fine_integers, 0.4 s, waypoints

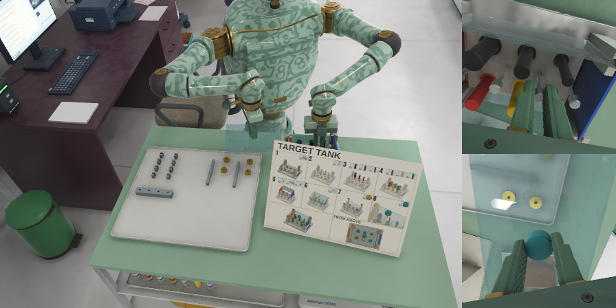R 413 -209 162, 1 0 -100, -100 4 -1, 29. L 486 17 83, 9 -2 -100, 32 95 1, 11. Base. Camera 1312 -477 1056, -67 13 -73, 28 96 -8
41272,-20888,16150,-21792,22592,-73,2874,48618,1721,8338,4897,30063,-88,1077,0,0,0

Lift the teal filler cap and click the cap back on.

41257,-20864,16246,-21794,22591,-81,0,48668,1816,8284,4907,30087,-94,2577,-5,1,1
